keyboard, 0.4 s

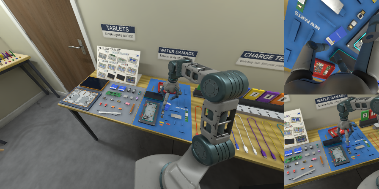R 195 569 526, 0 100 1, -89 0 45, 28, tips 0 -24 157, 124 0 138, 0 24 157, -124 0 138. Base. Camera 633, 0 72 70, 100 0 0

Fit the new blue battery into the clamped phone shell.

> a5 f28 s33 e5
